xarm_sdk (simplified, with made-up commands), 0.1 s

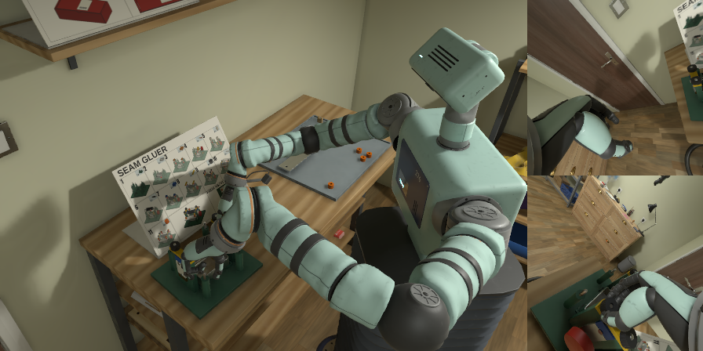R 523 -99 159, 0 0 -100, 56 83 0, 18, tips 13 24 104, 20 54 105, 5 54 105. L 557 232 347, 0 0 -100, -100 0 0, 21, tips 13 -16 104, 13 -62 105, 5 -37 62. Base. Camera 463 763 992, -3 -79 -61, -100 4 0
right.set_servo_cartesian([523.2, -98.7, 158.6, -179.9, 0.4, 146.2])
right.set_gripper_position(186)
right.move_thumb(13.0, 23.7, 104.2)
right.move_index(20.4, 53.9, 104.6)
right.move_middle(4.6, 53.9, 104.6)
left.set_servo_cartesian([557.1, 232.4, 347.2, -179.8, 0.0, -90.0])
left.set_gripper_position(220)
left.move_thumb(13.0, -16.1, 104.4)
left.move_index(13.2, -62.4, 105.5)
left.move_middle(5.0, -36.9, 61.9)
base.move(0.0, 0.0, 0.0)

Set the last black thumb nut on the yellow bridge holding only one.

right.set_servo_cartesian([523.6, -99.0, 157.2, -179.8, 0.4, 122.6])
right.set_gripper_position(28)
right.move_thumb(14.7, 48.4, 94.9)
right.move_index(18.4, 43.3, 101.3)
right.move_middle(4.4, 39.4, 97.9)
left.set_servo_cartesian([557.7, 232.6, 346.9, -179.9, 0.0, -90.0])
left.set_gripper_position(219)
left.move_thumb(12.7, -15.8, 104.4)
left.move_index(13.1, -62.1, 105.4)
left.move_middle(4.7, -37.1, 61.8)
base.move(-0.1, 0.0, 0.0)
